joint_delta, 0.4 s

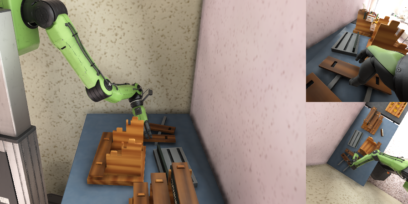R joints -1 31 71 -101 163, 273 -519 56, 9 -35 -93, -96 -28 2, 67, tips 15 6 125, 24 88 125, 6 88 125, -10 40 66. Torso joints 845. Base. Camera -872 -819 800, 87 22 -44, 26 -96 4

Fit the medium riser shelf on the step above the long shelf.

R510487445554500500t500500500i500500499m500500500r500500500 B500500500
